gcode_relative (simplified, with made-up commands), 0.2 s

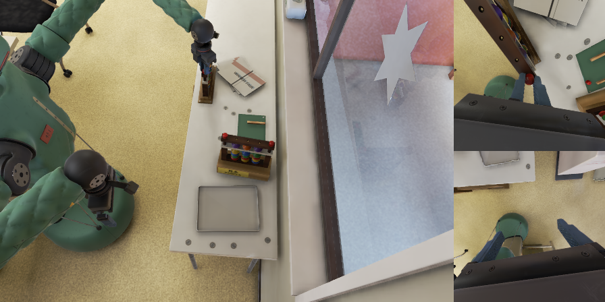R 470 -403 385, 0 0 -100, 0 -100 0, 110. L 757 261 191, 0 0 -100, 59 -81 0, 18. Base. Camera 731 -736 1221, 7 49 -87, 99 -10 3

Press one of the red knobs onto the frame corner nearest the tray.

T2 G91 G1 X0.0 Y-0.5 Z-3.1 A0.0 B0.0 C0.0 S0.3
